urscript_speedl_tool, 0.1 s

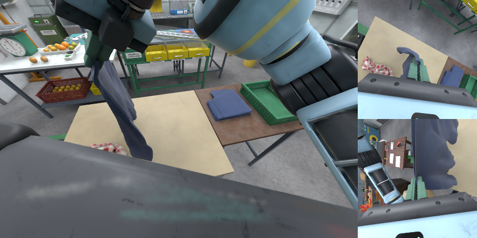R -160 100 229, -70 71 10, 65 57 51, 4. L -306 106 525, -7 89 45, 90 -15 42, 3. Base. Camera 636, 0 77 64, 100 0 0

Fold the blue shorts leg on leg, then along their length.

speedl(in_tool([-0.009, -0.061, 0.073, 0.16, -0.13, 0.41]), a=5) # right
rq_move(243) # right
speedl(in_tool([0.014, 0.014, 0.029, -0.01, -0.12, 0.33]), a=5) # left
rq_move(255) # left
set_base([0.000, 0.000, 0.00])
